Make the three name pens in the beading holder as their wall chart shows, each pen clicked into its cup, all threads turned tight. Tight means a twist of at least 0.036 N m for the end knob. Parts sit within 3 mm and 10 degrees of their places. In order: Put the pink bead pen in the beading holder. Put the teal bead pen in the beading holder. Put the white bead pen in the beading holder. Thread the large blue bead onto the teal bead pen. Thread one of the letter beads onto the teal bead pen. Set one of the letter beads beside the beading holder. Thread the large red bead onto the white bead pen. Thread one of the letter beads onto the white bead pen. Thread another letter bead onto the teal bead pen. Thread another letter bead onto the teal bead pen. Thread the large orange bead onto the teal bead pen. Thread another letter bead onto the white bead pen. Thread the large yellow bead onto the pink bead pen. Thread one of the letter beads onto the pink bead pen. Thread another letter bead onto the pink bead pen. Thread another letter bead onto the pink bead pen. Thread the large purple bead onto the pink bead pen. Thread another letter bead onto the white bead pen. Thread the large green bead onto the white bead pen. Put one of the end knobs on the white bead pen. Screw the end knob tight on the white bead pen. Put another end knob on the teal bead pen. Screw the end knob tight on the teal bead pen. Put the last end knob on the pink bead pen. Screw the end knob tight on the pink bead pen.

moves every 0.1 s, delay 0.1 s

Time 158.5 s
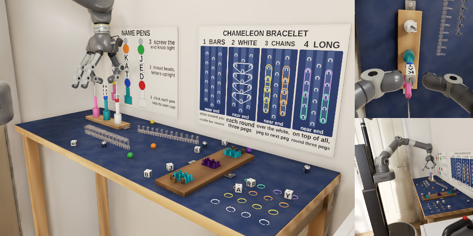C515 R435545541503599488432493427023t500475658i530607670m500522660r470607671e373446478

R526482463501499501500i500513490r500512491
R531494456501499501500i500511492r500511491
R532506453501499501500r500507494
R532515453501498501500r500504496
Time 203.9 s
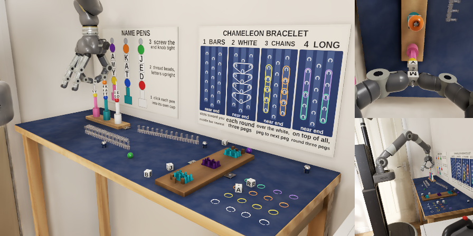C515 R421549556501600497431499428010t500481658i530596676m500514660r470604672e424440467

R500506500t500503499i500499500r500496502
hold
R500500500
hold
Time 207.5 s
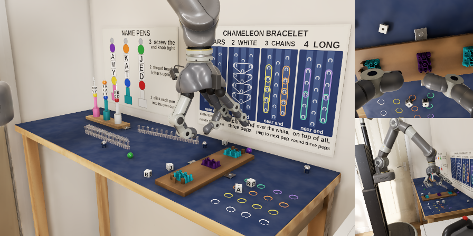C515 R516563433503600502584496553024t500475657i530624657m500522660r470624657e444421420

R533526454500537499500
R530527458500534499500
R524525466500529499500
R516519477499520499500
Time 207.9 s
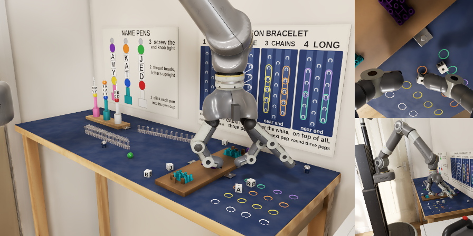C515 R530574413503600500600497501024t500475657i530624657m500522660r470624657e458433420

R509512487499511499500
R504505495500505498500
R501501499500501499500
hold
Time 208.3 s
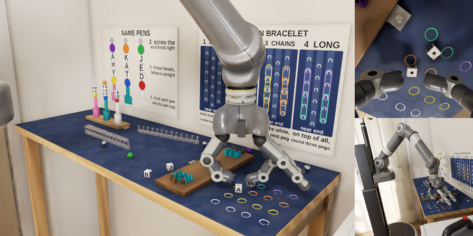C515 R534579408504600499599496484024t500475657i530624657m500522660r470624657e463439419

hold
hold
hold
R500506501500502499500t500505500m500495500
R500512502500504499500
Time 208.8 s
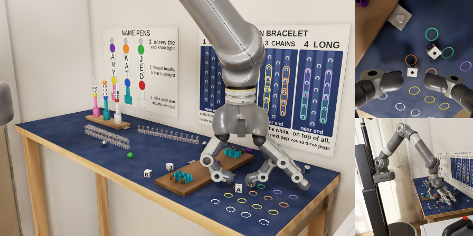C515 R534579408504600499599496485024t500475657i530624657m500522660r470624657e463439420

R500511501500503499500m500495500
R500506500t500503500m500495500
R499502500t500503500m500495500
Rt500503500m500495500
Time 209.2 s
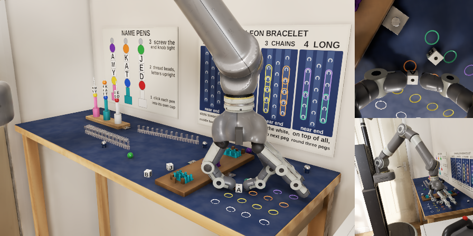C515 R534583408506600499598494481014t500479658i530624657m500517660r470624657e464441420

R500500500t500499500m500499500
Rt500501499i500498501m500497498r500497503
Ri500494505m500496497r500493506
R500500500t500504498i500492507m500495497
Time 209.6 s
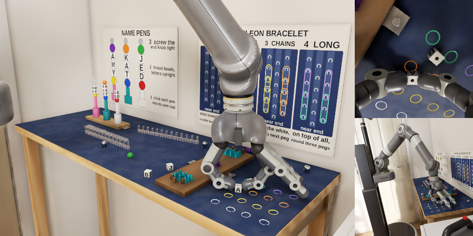C515 R534583408506600499598494481011t500480658i530622659m500514660r470624658e464441420

R500497501i500494505r500492506
R498491502500498500500t500503499i500496503m500496499r500492506
R493481509500490500500r500492506
R487473517500482500500i500497502r500492505
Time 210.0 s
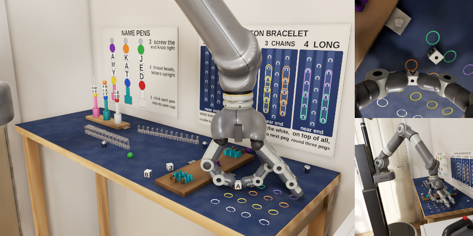C515 R533580409506600499599494485010t500481658i530613667m500514660r470614666e463440420

R479466528500473500500r500493504
R472464538500465501500i500498501r500495503
R468467543500461501500i500497502r500494503
R466471546500460501500
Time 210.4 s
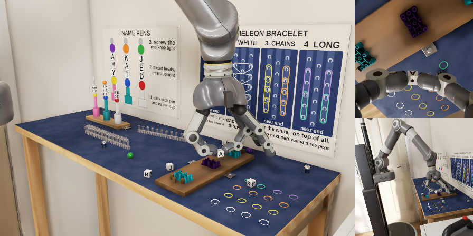C515 R523566423506600502595494530010t500481658i530610668m500514660r470606671e452427419

R464475548500461501500i500496502r500495502
R463477550499460501500
R463480550499460501500
R463482551500461501500i500496502
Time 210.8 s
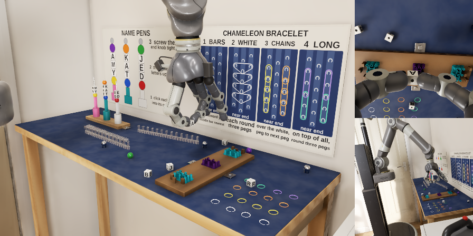C515 R507554444504600504560494580010t500481658i530606671m500514660r470600673e438417419

R462483552500460501500i500495503
R463484552500460501500
R462487552500461501500
R463488551501461501500
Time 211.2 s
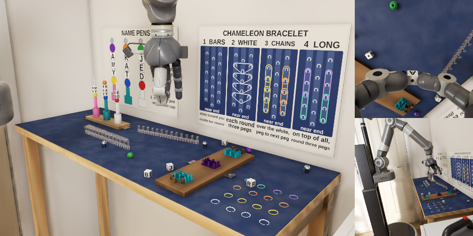C515 R489547467501600505503495600010t500481658i530601673m500514660r470600673e429412420

R462488552501461501500
R462489552500461501500
R462490553500460500500
R462492552500461500500
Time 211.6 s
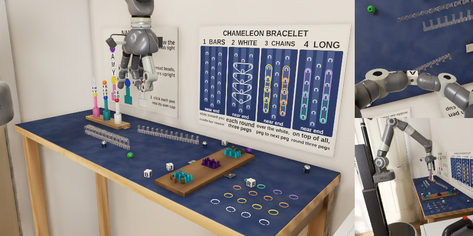C515 R472542489497600504445495583010t500481658i530601674m500514660r470600673e426412424

R462492552500461501500
R462493553500461501500
R461495553501460501500
R461495553501460500500
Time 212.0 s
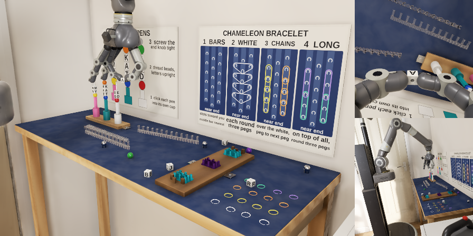C515 R454539512495600501407495536010t500481658i530601674m500514660r470600673e427416433

R461496552501461500500e501517532
R461498553500461500500
R461500553500461500500
R463501551501461500500
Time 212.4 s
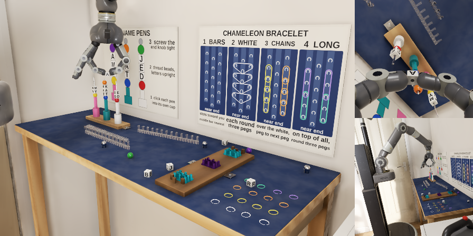C515 R437537536495600498403494475010t500481658i530601674m500514660r470600673e428424447

R466504545501465500500
R471506538501471500500
R481506525501480500500
R491505513501489500500
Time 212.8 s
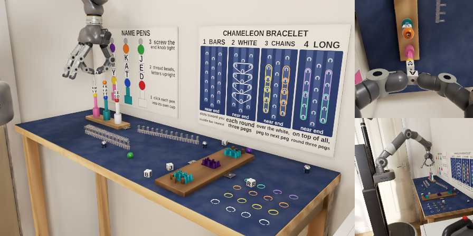C515 R422539554496600495427494432010t500481658i530601674m500514660r470600673e426436463

R497502505501495500500
hold
hold
hold
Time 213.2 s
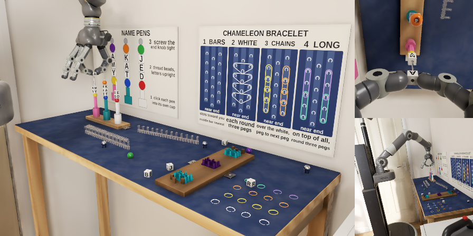C515 R421540556497600496432494427010t500481658i530601674m500514660r470600673e425439466

hold
hold
R500501499501501499500i500499500m500495497r500499501
R499501498501502498500t500504498i500498501m500494497r500497502
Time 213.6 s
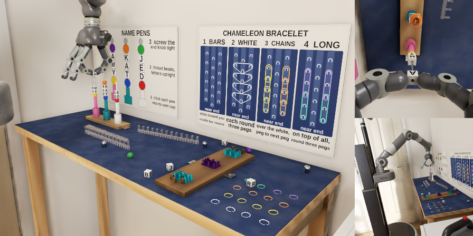C515 R421540556497600496432495427010t500481658i530601674m500514660r470600673e425438466

R499502499501502498500i500497501r500496502
R500505500i500496502
R501512500
R500518500
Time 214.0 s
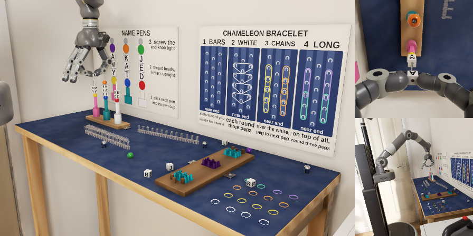C515 R421542556499600497430497428010t500481657i530597675m500514660r470596675e424437465

R500519500i500498501r500499501
R500516500
R500509499
R500503499
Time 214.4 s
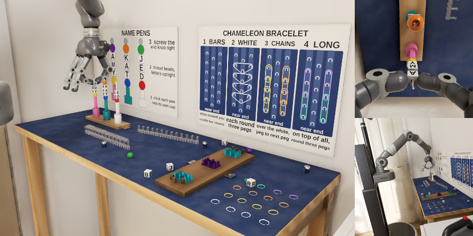C515 R421550556499600497430497428010t500481657i530595676m500514660r470595676e425440467

hold
hold
Rt500503499m500496498
R500501500t500501500m500498500
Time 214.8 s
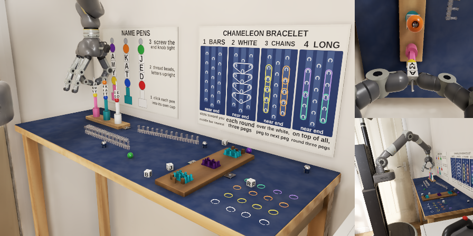C515 R421550556499600497430497429010t500481658i530595676m500514660r470595676e425441467

Rt500499500m500501500
R501499500t500498500m500502500
R502493498t500496500m500503500
R506485496t500495500m500504500
R516476488500503500500t500495500i500514492m500507500r500514492
R527471480500507500500t500498500i500520488r500517491
